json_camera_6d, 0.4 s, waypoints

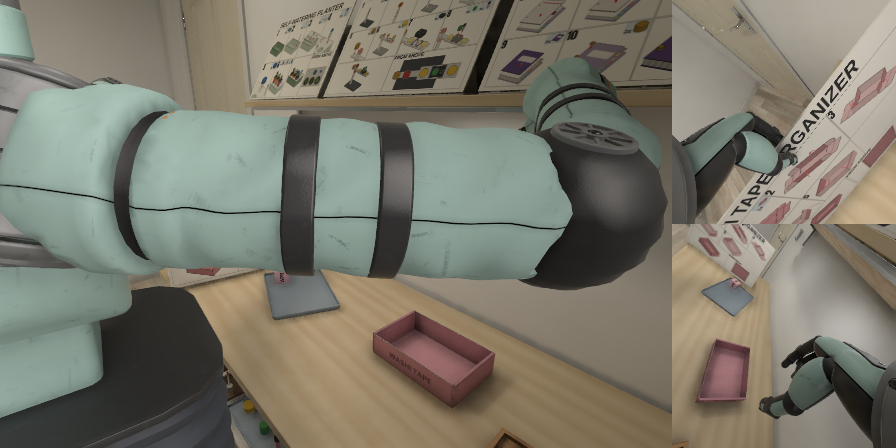R 253 -7 566, 2 95 32, -6 -32 95, 32, tips 13 9 104, 13 70 105, 5 36 62. L -367 -105 1188, 10 99 11, 35 7 -94, 0, tips 14 -35 104, 18 -45 105, 4 -44 105. Base. Camera 1314, -2 -95 -32
{"right": {"position": [0.253, -0.007, 0.566], "rotation": [-0.998, 0.036, -0.052, -0.061, -0.319, 0.946], "gripper": 0.032, "thumb": [0.013, 0.009, 0.104], "index": [0.013, 0.070, 0.105], "middle": [0.005, 0.036, 0.062]}, "left": {"position": [-0.367, -0.105, 1.188], "rotation": [0.932, -0.134, 0.336, 0.347, 0.068, -0.935], "gripper": 0.000, "thumb": [0.014, -0.035, 0.104], "index": [0.018, -0.045, 0.105], "middle": [0.004, -0.044, 0.105]}, "base": [0.000, 0.000, 0.000]}

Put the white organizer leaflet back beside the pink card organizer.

{"right": {"position": [0.253, -0.007, 0.565], "rotation": [-0.998, 0.042, -0.052, -0.062, -0.317, 0.946], "gripper": 0.032, "thumb": [0.013, 0.008, 0.104], "index": [0.013, 0.071, 0.105], "middle": [0.005, 0.036, 0.062]}, "left": {"position": [-0.353, -0.151, 1.145], "rotation": [0.933, -0.129, 0.335, 0.344, 0.055, -0.937], "gripper": 0.000, "thumb": [0.018, -0.068, 0.082], "index": [0.016, -0.020, 0.090], "middle": [0.004, -0.031, 0.097]}, "base": [0.000, 0.000, 0.001]}
